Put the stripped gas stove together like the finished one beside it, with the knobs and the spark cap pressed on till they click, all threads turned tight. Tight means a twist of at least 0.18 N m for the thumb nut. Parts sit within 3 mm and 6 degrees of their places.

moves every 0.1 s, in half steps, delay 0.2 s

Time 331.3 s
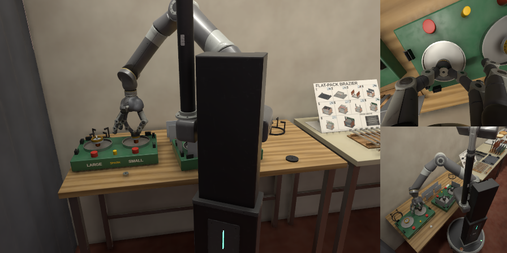C521 R427629579500600500406500534018t500479675i530595676m500519677r470595676e495493553

R498502501500602500500
R500502500500602500500
R501502502500602500500
R501502502502602499500
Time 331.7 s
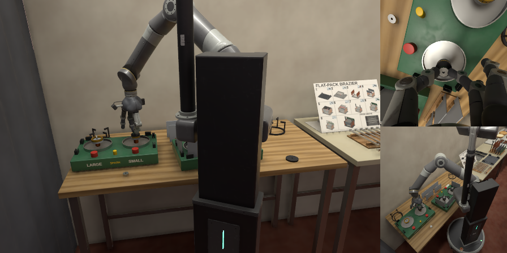C521 R427629579500600500456500590017t500479675i530595676m500519677r470595676e490492547

R500502500502602499500
R501502502500604500500
R501502502500604500500
R503502501500604500500
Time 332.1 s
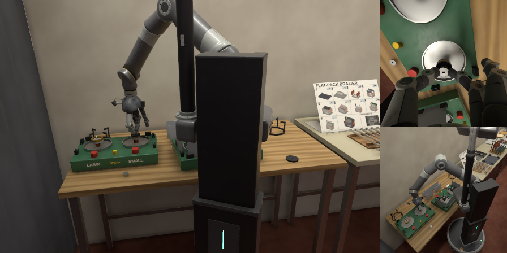C521 R427629579500600500540500591018t500479675i530595676m500519677r470595676e484491538

R503504501502596499500
R501504502502560499500
R501502502500524500500
hold
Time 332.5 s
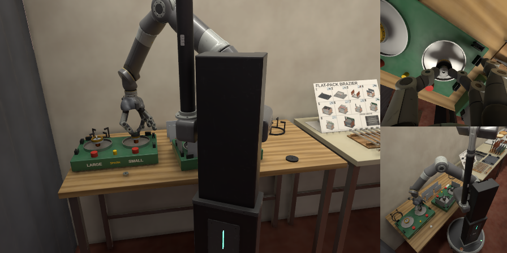C521 R427629579500600500586500551019t500479675i530595676m500520677r470595676e480491533

hold
Rt500518493i500499500m500473488
Rt500506498i500499500m500490497
R504504499499500498500t500499500i500501500m500501500
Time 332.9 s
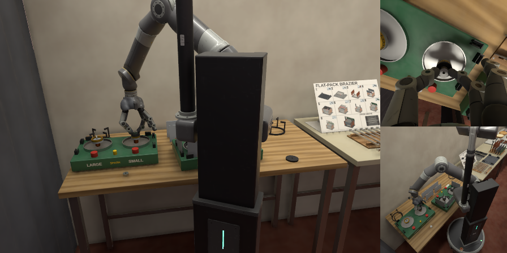C521 R427629580499600500588501548019t500479675i530595676m500520677r470595676e480491533

R504500499t500498500i500501500m500502500
R504492499t500497500m500503500
R504480499500502500500t500496500m500504500
R502472499t500494500i500514492m500505500r500514492
R499468498t500495500i500517490r500517491
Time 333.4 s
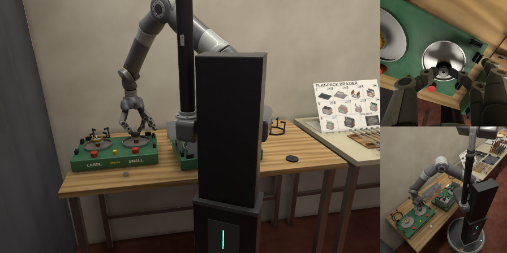C521 R427629580500600500587500549024t500475676i530596676m500523678r470595676e480490532

R497468499t500497500i500517490r500517490
R500470500i500516489r500515490
R501482502i500513490r500513490
R500494500i500509492r500511492
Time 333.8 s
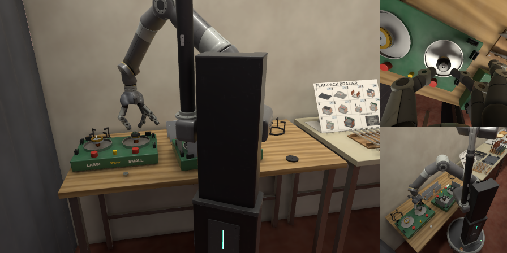C521 R427622579500600500588500548034t500470676i530611668m500527678r470610668e483487530

Ri500505495
R500500500
Rt500499500m500501500r500501499
Rt500491504m500509503
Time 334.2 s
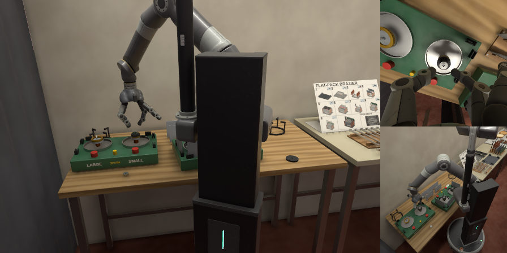C521 R427620579500600500588500548034t500470676i530623658m500528678r470624658e483486530

Rt500470507m500529506
Rt500451504m500549503
Rt500447497m500551497
Rt500461494m500537494
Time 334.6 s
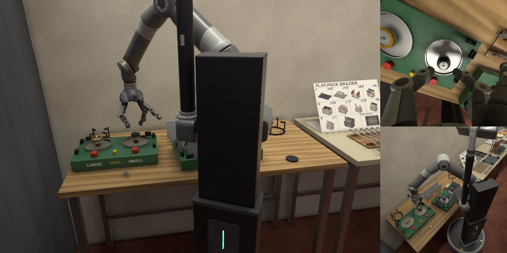C521 R427620579500600500588500548052t500462679i530624657m500537681r470625657e483486530

Rt500478494
hold
Rt500495498
R502498499t500502499m500496500
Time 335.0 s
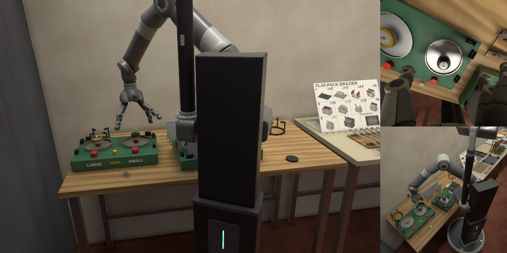C521 R427620579500600500588500548153t500412678i530624657m500588679r470625657e483486530

R508492499t500510499m500488500
R516484499t500511499m500488500
R537478496t500510499m500489499
R557476493t500508499m500489499
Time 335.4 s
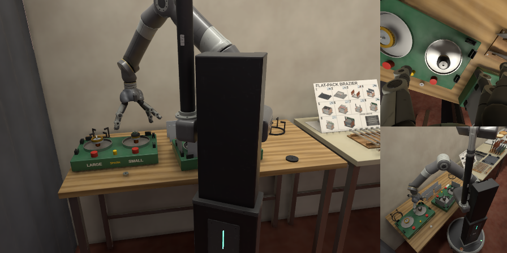C521 R428619579500600500588500548149t500413677i530624657m500585679r470625657e484485530

R580478494t500507500m500489500
R595482495499498498500t500507500m500488500
R605484498t500507500m500487500
R604486500t500507500m500488500
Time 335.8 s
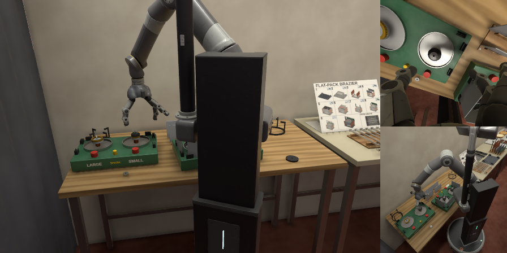C521 R440614578499600500588501548123t500424676i530624657m500570678r470625657e492478527

R603490505t500508500m500488500
R604492509t500508500m500488500
R605494511499498498500t500509500m500488496
R604494513t500510500m500488490
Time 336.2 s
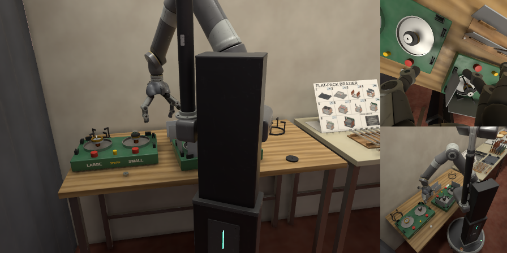C521 R463611578500600500587500549101t500431676i530624657m500556678r470625657e505470526

R604496513t500510500m500494494
R603496511t500510500m500496494
R604498509t500509500m500499497
R606498506t500510495
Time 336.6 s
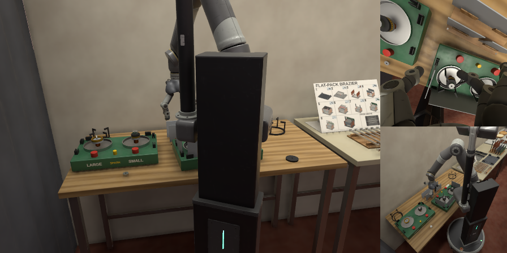C521 R486610581500600500587500550076t500441676i530624657m500541671r470625657e516465525

R604500502502498499500t500511490
R604500500t500505499i500499501m500495499r500499501
R604500496t500511501i500496503m500483495r500494505
R605502492t500502496i500501500m500501500r500500499
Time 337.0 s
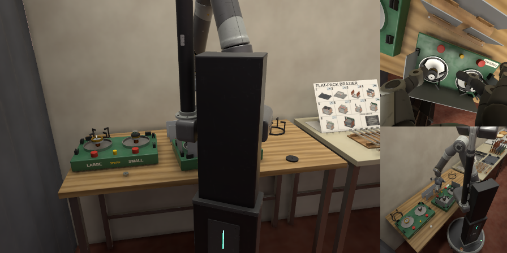C521 R512610582500600500586500551061t500455671i530624657m500539668r470625657e528462523

R604502488499500498500t500506497i500499501m500497499r500499501
R603502486t500510494i500495504m500492498r500495504
R602502490t500498496i500499500m500506501r500502499
R603504492i500505496
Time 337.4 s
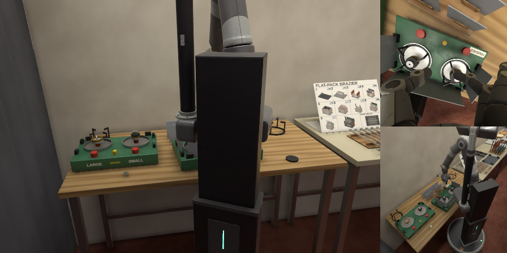C521 R532610580500600500586500551050t500460669i530625657m500534666r470623658e535460522

R605504492i500511491
R604504488499498498500
R601504480i500503497
R600506472t500499500
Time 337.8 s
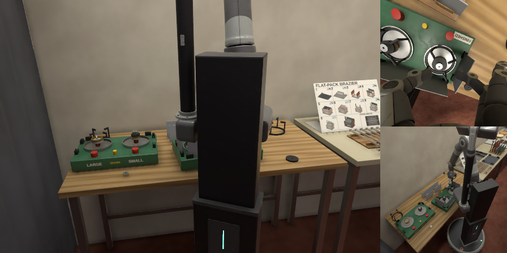C521 R558611577500600500586500551055t500460665i530623658m500539667r470625657e543460524

R598506464
R596506459501500497500
R594510453
R589512446
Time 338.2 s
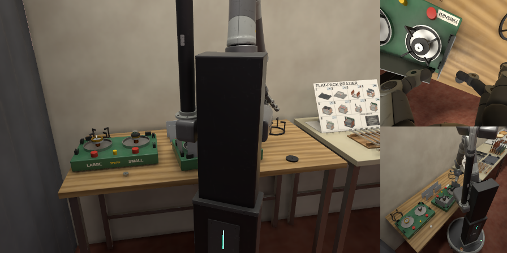C521 R577612572500600500586500552058t500459665i530625657m500539667r470625657e549461524

R587514445
R585518446499498498500
R589522459
R593530475
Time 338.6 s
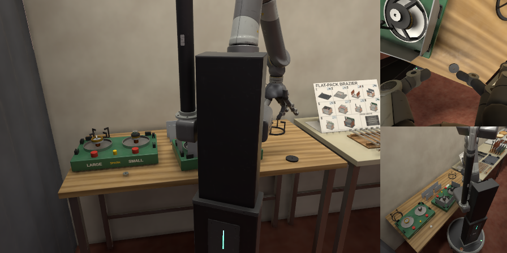C521 R597614560500600501586499552057t500459665i530625657m500539667r470625657e557462525

R577552484
R554574490
R526590495
R506596500
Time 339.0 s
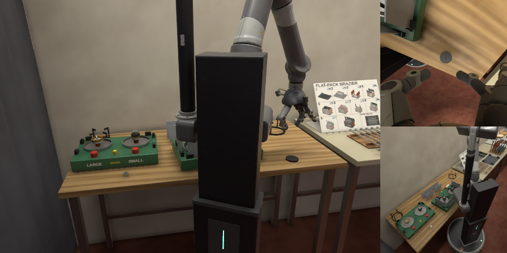C521 R616622553500600500585500553058t500459665i530625657m500539667r470625657e571468531

R498592501
R497578503
R496556501
R498536501
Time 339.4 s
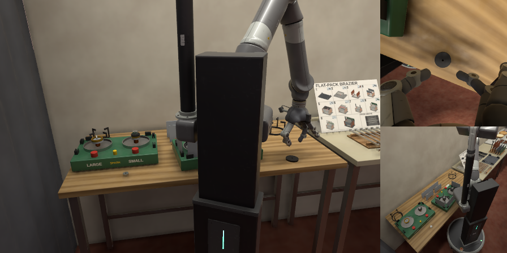C521 R620642552500600500585500553058t500459665i530625657m500539667r470625657e588480541

R498516501
R498504501
hold
hold
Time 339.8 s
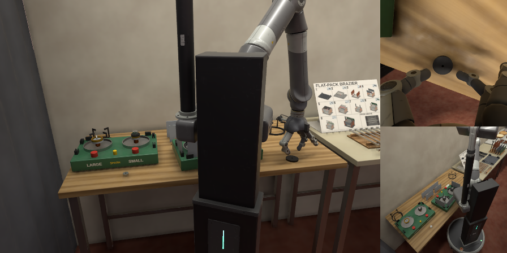C521 R620652552501600500585499553058t500459665i530625657m500539667r470625657e596487543

R500510500
R500520500
R500526500
R500526500
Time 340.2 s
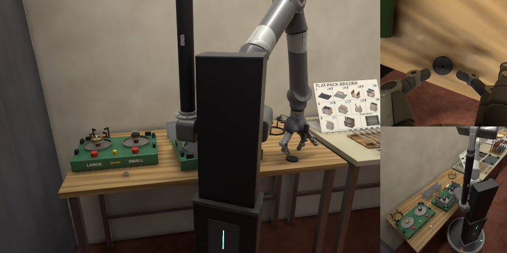C521 R619652553501600501585499553058t500459665i530625657m500539667r470625657e596487543

R500524500
R500522500
R500520500
R500516500
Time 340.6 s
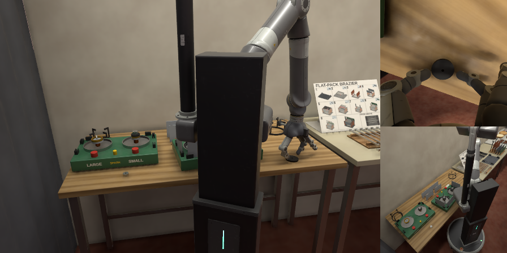C521 R619658553501600500585499553058t500459665i530625657m500539667r470625657e601492544

R500508500
Rt500499501
hold
Rt500499502
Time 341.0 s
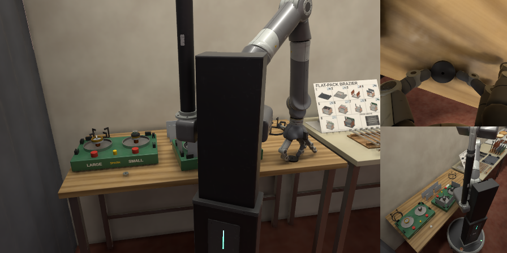C521 R619661552501600500585499553057t500459664i530625657m500539667r470625657e603495544

Rt500501499m500496494
Rt500505494m500495493
Rm500495494
Rt500503496m500495497
Rt500497503m500496499
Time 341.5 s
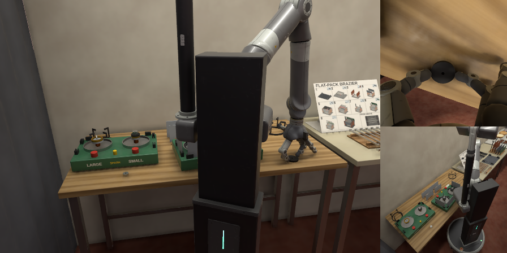C521 R620661553501600500585499553051t500461662i530625657m500535662r470625657e603495544

Rt500498504m500498499
Rt500501504i500495504m500496499r500497502
Rt500503501i500493506m500495498r500496503
Rt500506496i500493506r500496503
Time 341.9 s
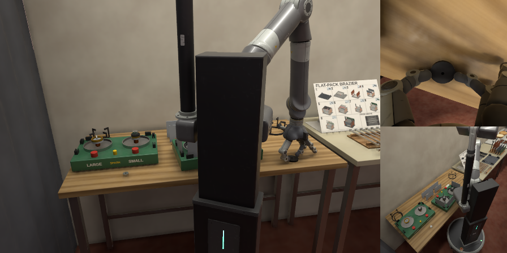C521 R620661553501600500585499553048t500461662i530624657m500533660r470624658e603495544

Ri500494505m500494498r500493505
R500498500t500506496i500494505m500493498r500493505
R500496500i500494504m500492498r500493505
R500496500t500506497i500495503m500491497r500495504
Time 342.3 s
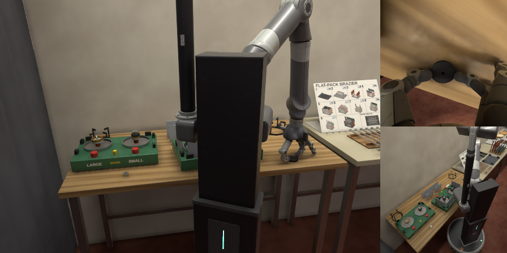C521 R620661553501600500585499553047t500462660i530617663m500533660r470618662e603495544

R500496500t500506497i500497502m500491497r500495504
R500494500t500508497i500495503m500490497r500494504
R500490500t500507498i500494504m500491498r500494504
R500488500t500502501i500514489m500500503r500514489
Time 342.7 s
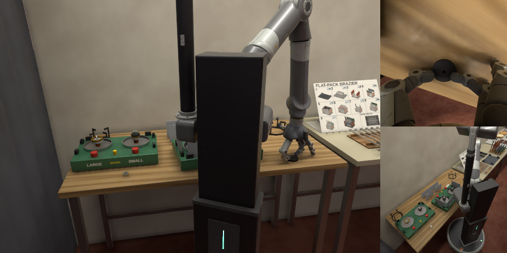C521 R620660552501600500585499553031t500469657i530611668m500523657r470610668e603494544

R501492502t500502502m500499504
Rt500503501m500499503r500515489
R500500500t500505501m500496501
R500500500t500506500m500495500
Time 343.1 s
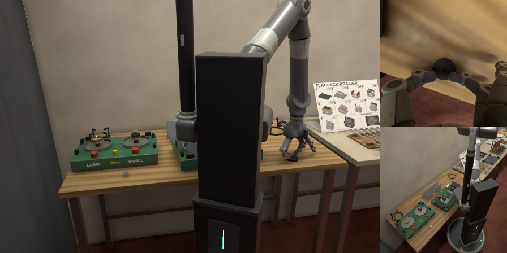C521 R620658553501600501585499553025t500472658i530621660m500520660r470621660e601492544

Rt500505500m500495500
Rt500505500m500495500
Rt500504500m500495500
Rt500504500m500495500
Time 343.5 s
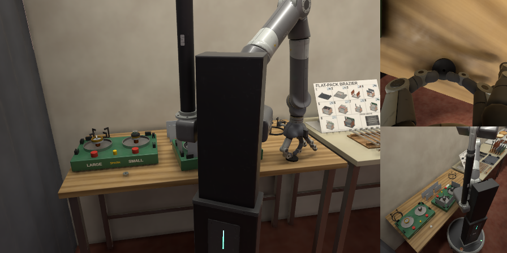C521 R620658553501600501585499553013t500478658i530624657m500515660r470625657e601492544

Rt500505500m500495500
Rt500505500m500495500
Rt500501499m500506500
Rt500491499m500516500
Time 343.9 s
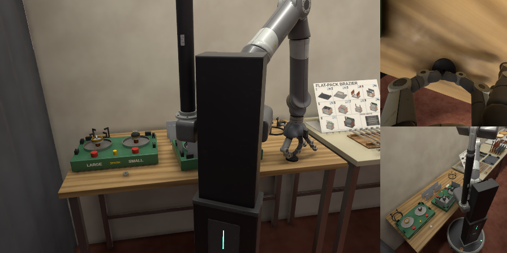C521 R620658553501600501585499553003t500483659i530624657m500509660r470625657e601492544

Rt500481501m500524500
Rt500478505m500526507
Rt500482506
Rt500489505
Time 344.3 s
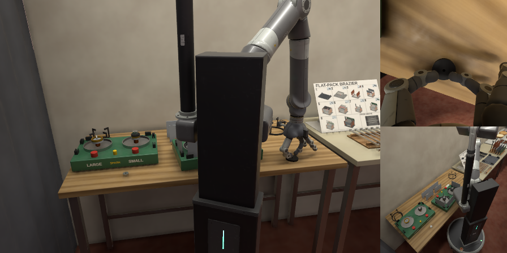C521 R620658553501600501585499553028t500474659i530624657m500525661r470625657e601492544

hold
hold
hold
hold
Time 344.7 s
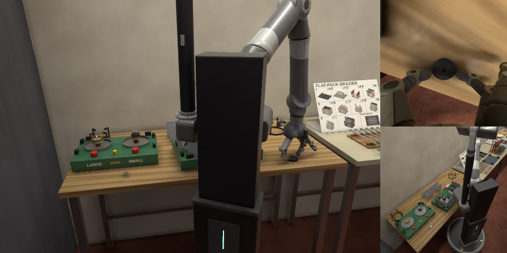C521 R620658553501600501585499553056t500460664i530624657m500539667r470625657e601492544

hold
R501502502t500499500
R500504506
R500506506
R501508502
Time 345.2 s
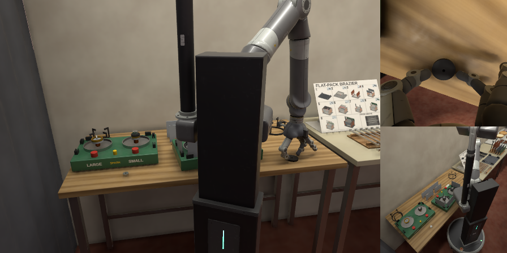C521 R620659553501600501585499553057t500459665i530624657m500539667r470625657e601493544

R500508500
R500506500
R500506500
R500506500
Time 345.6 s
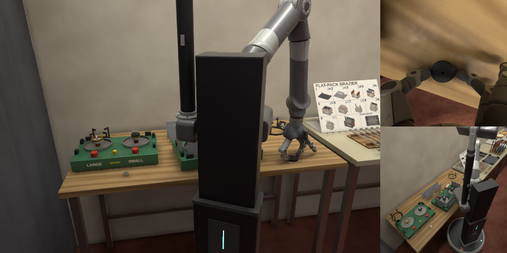C521 R620660554501600500585499553058t500458665i530624657m500539667r470625657e602494545

R500506500t500500501
hold
Rt500499502
hold
Rt500501500m500497496
Rt500505494m500495493
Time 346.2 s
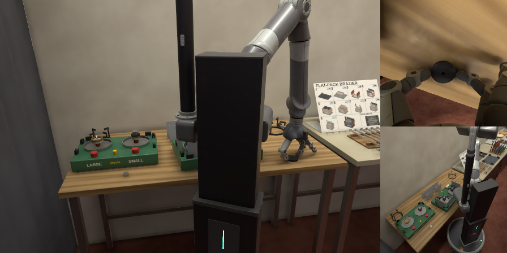C521 R620661554500600500585500553057t500459665i530624657m500539667r470625657e602495545

hold
Rt500504494m500496496
Rt500499500m500496499
Rt500496505m500495500
Rt500496505m500499500
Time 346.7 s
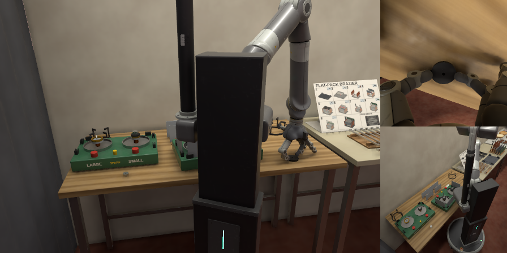C521 R620661554501600500585499553047t500464659i530624657m500534660r470625657e603495545

R500500500t500502500i500499501m500496498r500499501
Rt500509496i500494505m500491496r500496504
Rt500512495i500493506m500485494r500492507
Ri500492506r500491507
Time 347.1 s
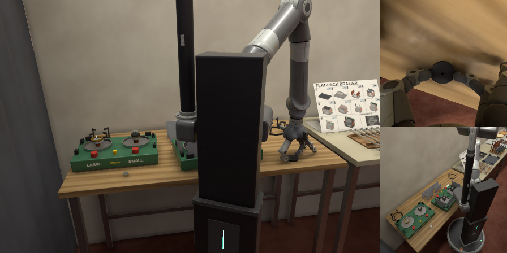C521 R620661554501600500585499553047t500461662i530624657m500531660r470625657e603495545

Rt500510496i500492506m500483494r500492507
Ri500492506m500483493r500492506
Ri500492505r500492505
Ri500492505r500492505
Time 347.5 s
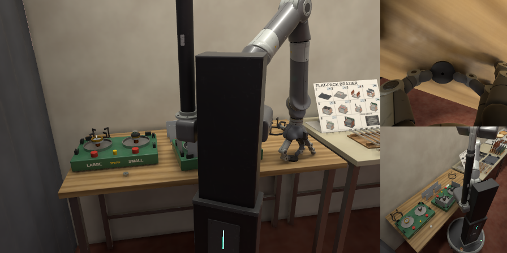C521 R620661554501600500585499553045t500463660i530615665m500531660r470615665e603495545

Ri500492505r500493504
Ri500492505r500492505
Rt500509496i500492505m500485493r500492505
Rt500507497i500492505m500488495r500492504
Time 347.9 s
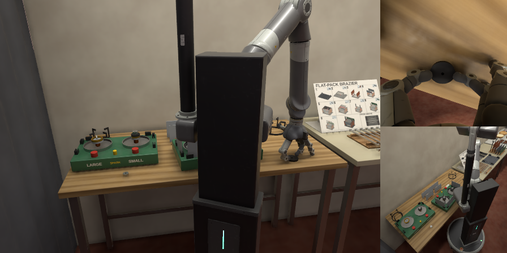C521 R620661554501600501585499553045t500463660i530608669m500531660r470608669e603495545

R497504499t500505498i500492504m500490496r500494503
R497506499t500504498m500492497
R497508497t500503498m500493497r500493504
Rt500503499i500493504m500494497r500493503
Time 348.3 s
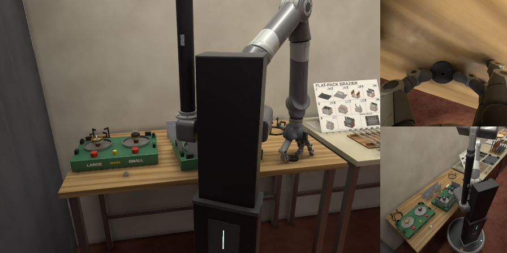C521 R620661554502600501585497553045t500463660i530604672m500531660r470604672e603495544

Ri500494503m500495498r500495503
Rt500502500i500497502r500496502
Ri500499500r500499501
Ri500501499r500501499
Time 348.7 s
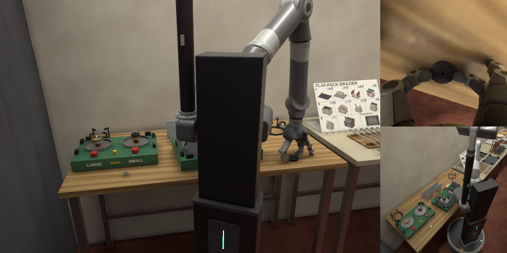C521 R620661554503600502585497552045t500462659i530604672m500531660r470604672e603495544

Rt500505499i500501499m500491496
Rt500507498i500498502m500487494r500497501
R499504498i500494504r500494503
Rt500508498i500492504m500486494r500492504
R499504498i500494503
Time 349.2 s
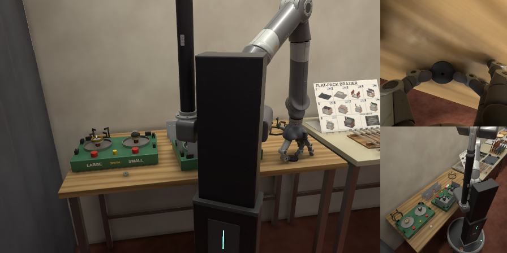C521 R620661554502600501585497553045t500462659i530606671m500531660r470605671e603495544

R499502498i500494503r500493504
Ri500492504r500493504
R497502497
R497502497r500492504
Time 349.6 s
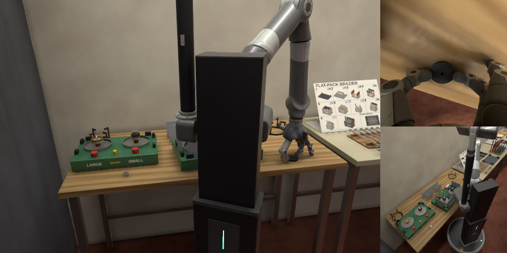C521 R620661554503600502585497553045t500462660i530603672m500530660r470602672e603495544

R497502499
R497500499
hold
R499500496
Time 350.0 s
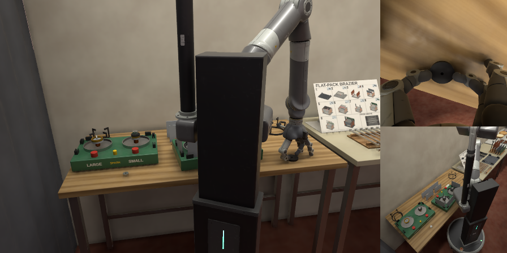C521 R620661554503600502585497553045t500462660i530600673m500530660r470600674e603494544

R499500498
R499500498
hold
hold
hold
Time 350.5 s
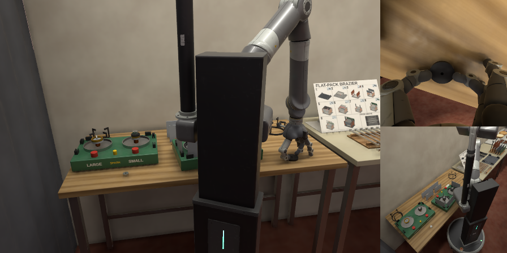C521 R620660554502600501585498553045t500462660i530598674m500530660r470598675e602494544

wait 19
R500494500t500508498i500496502m500487493
R500484500
R500470500
R500456500
R500430500
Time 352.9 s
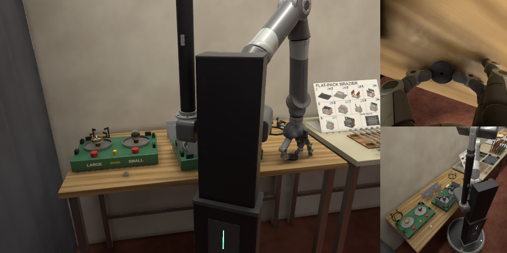C521 R620659554501600501585498553045t500461661i530596676m500529658r470595676e601493544

R500406500
R500394500
R498392501
R492396501
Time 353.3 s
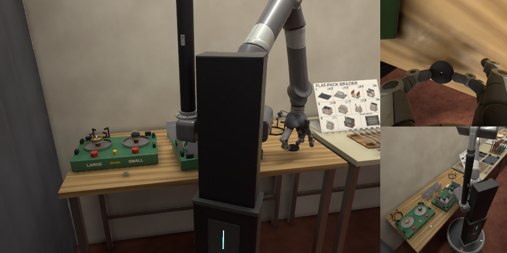C521 R620644554501600501585498553045t500461661i530595676m500528658r470595676e590481541

R480404503
R445432506
R413460513
R402478527
